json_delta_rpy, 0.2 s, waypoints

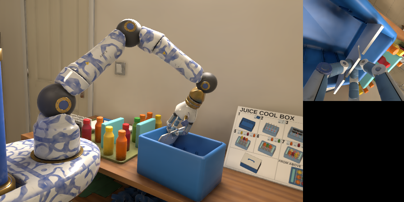R 433 -228 183, 8 49 -87, 10 86 50, 0, tips 0 -9 146, 5 4 145, -6 4 145. Base. Camera -398 -620 493, 84 51 -20, 53 -85 6

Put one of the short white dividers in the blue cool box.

{"arm": {"position": {"x": 0.3, "y": 0.9, "z": -5.2}, "grip": 0.21, "thumb": {"thumb_x": 0.0, "thumb_y": 24.4, "thumb_z": -17.2}, "index": {"index_x": -28.4, "index_y": -18.1, "index_z": -27.4}, "middle": {"middle_x": 27.8, "middle_y": -17.9, "middle_z": -26.3}}, "base": {"forward": 0.0, "left": -0.2, "turn_left": 0.0}}
